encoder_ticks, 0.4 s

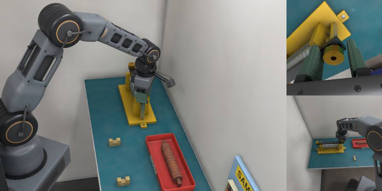R joints 35 26 98 0 55 -129, 444 -269 127, 0 0 -100, -100 -7 0, 42. Torso joints 469. Camera -534 -579 898, 76 24 -60, 35 -94 6
2446,2348,3167,2050,2676,580,42,469

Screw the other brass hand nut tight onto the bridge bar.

2445,2348,3167,2047,2676,152,20,469
